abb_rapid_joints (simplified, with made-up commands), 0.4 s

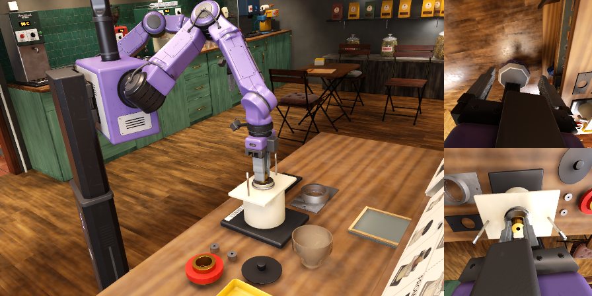R joints 132 0 -64 122 76 -59 -22, 268 -542 164, 0 0 -100, -89 -45 0, 23. L joints 130 -7 29 64 5 -82 55, 585 36 254, 0 0 -100, 0 -100 0, 94. Torso joints 774. Base. Camera -286 -1295 633, 46 80 -38, 85 -52 -8
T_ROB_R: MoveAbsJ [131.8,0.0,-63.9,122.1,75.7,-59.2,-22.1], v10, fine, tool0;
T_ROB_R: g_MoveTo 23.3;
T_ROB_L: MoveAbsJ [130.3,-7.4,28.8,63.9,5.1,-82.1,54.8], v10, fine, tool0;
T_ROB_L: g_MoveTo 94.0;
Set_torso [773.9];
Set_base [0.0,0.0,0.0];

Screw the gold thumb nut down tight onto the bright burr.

T_ROB_R: MoveAbsJ [128.2,-1.3,-65.6,121.5,80.2,-63.0,37.6], v40, fine, tool0;
T_ROB_R: g_MoveTo 0.3;
T_ROB_L: MoveAbsJ [130.2,-7.4,28.8,63.7,5.2,-82.1,54.8], v10, fine, tool0;
